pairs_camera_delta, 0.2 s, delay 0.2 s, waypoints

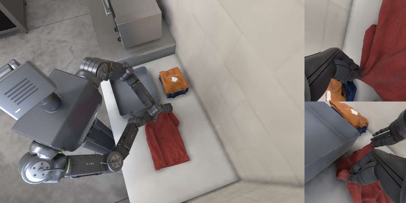R -35 117 1223, -3 25 97, 86 -49 15, 1, tips 12 29 106, 19 43 106, 3 43 107, -11 39 102, -24 40 92. L 106 56 1218, -2 -3 100, -100 -3 -2, 0, tips 13 -33 106, 19 -43 106, 2 -40 105, -10 -38 102, -23 -40 92. Base. Camera 1208, -5 -40 -92

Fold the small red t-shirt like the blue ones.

R: position x=-24 y=+9 z=-5 rotation rx=+0.0 ry=+0.3 rz=-0.1 grip=-1 thumb thumb_x=+4 thumb_y=+29 thumb_z=-13 index index_x=-3 index_y=-15 index_z=-7 middle middle_x=+1 middle_y=-9 middle_z=-5 ring ring_x=+0 ring_y=+0 ring_z=+0 little little_x=+0 little_y=+0 little_z=+0 | L: position x=-15 y=+11 z=+1 rotation rx=-0.1 ry=+0.2 rz=-0.1 thumb thumb_x=+3 thumb_y=-28 thumb_z=-13 index index_x=-3 index_y=+15 index_z=-6 middle middle_x=+2 middle_y=+7 middle_z=-4 ring ring_x=+0 ring_y=-1 ring_z=+0 little little_x=+0 little_y=-1 little_z=+0 | base forward=+0 left=+0 turn_left=+0.0
